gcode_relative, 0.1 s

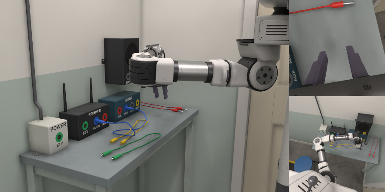R 670 -223 105, -1 -37 -93, -100 4 0, 35. Base. Camera 130 992 398, 45 -87 -22, -89 -46 0

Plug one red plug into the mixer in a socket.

G91 G1 X-5.1 Y-10.2 Z-0.8 A0.2 B0.0 C-7.5 S35.5
